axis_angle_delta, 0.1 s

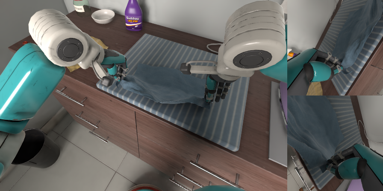R 247 -212 972, -33 9 -94, 79 -52 -32, 0, tips 11 25 82, 13 33 83, 3 30 83, -8 29 81, -18 30 72. L 360 -33 973, 0 0 -100, -56 83 0, 0, tips 12 -31 81, 14 -40 82, 3 -35 83, -8 -33 80, -18 -34 72. Camera 112 -22 1233, 56 -17 -81, -28 -96 0

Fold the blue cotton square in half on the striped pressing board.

right position: 0.0 0.1 0.0; thumb: 0.0 1.0 -0.3; index: 0.0 -0.7 -0.3; middle: 0.1 -0.4 -0.3; little: 0.0 0.1 0.0
left position: 0.1 0.0 0.0; thumb: 0.0 -0.8 -0.4; index: 0.0 0.5 -0.1; middle: 0.0 0.4 -0.2; ring: 0.0 0.1 0.0; little: 0.0 0.0 0.0
